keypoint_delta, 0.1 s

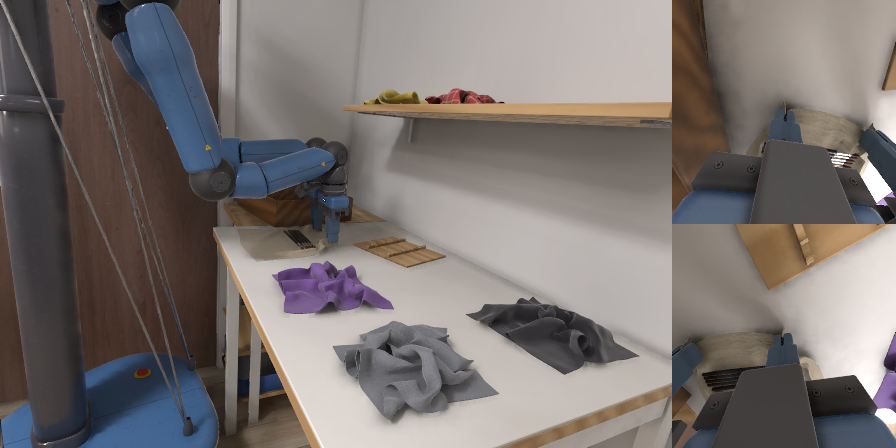R 15 307 1026, 6 100 3, 42 0 -91, 2. L -34 307 1154, 7 100 2, 42 -1 -91, 3. Base. Camera 336, 2 25 97, 100 -8 0

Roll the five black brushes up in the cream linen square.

R487490493514499503511499511 L484490492510499511514499503 B500500500
